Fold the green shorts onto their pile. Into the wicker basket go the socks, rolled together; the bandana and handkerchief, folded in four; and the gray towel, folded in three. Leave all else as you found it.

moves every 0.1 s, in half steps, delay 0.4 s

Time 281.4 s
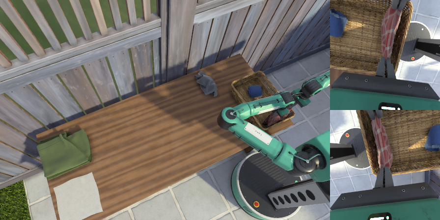C564 R705840424488599493455501590002e797782467 L677840410513599506544500410003e584779371

R495502506 L496502507
R496504507 L496504507
R496504507498500499500 L497504505
R496504507 L497504505498500499500
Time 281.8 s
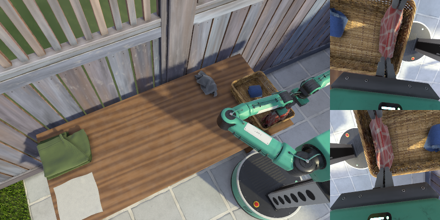C564 R704841426489599492455502589002e796783467 L676841411514599505544498410003e584780371

R495502506498500499500 L496504507
R495504506 L495504506
R496504507 L495504506498500499500
R496504507498500499500 L496504507
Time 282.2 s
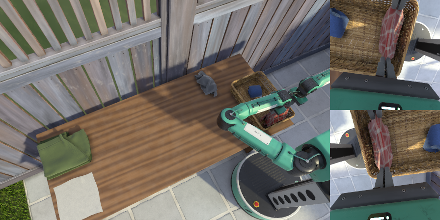C564 R704842427489599491455503589002e796783467 L675842413514599504544497410003e584781371

R496504507 L496504507
R496506507 L496504507500500500500
R497506505 L497506505
R496504504500500500500 L497506505
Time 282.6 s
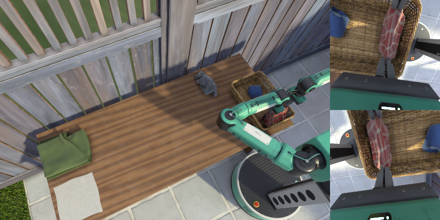C564 R703843429490599490455505589002e796784467 L674843415515599502544495411003e584782371

R496504504 L496506507498500499500
R497506505 L496506507
R496508507498500499500 L497506505
R496508507 L496506503
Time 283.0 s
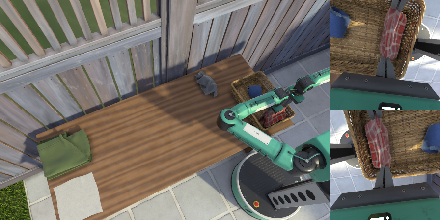C564 R702845431490599489455505589002e796785467 L674845417515599502544495411003e584783371

R497506505 L496506504
R498506504 L497508505
R497506505 L497508505
R497506505 L497506505498500499500
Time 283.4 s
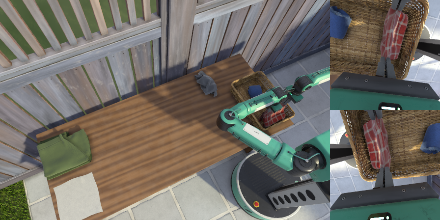C564 R701847433490599488455506589002e795786467 L673846418516599501544494411003e584784371

R497506505 L497506505
R497508505 L497506505
R497506505498500499500 L496506504
R496506504 L496506504
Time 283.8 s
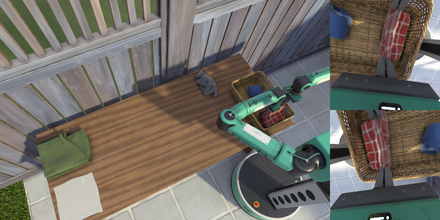C564 R700848434490599488455506589002e795787467 L672848420516599501544494411003e584785371

R496506504 L497506505
R497508505 L497506505
R497506505e497498501 L497506505
R497506505 L497508505498500499500
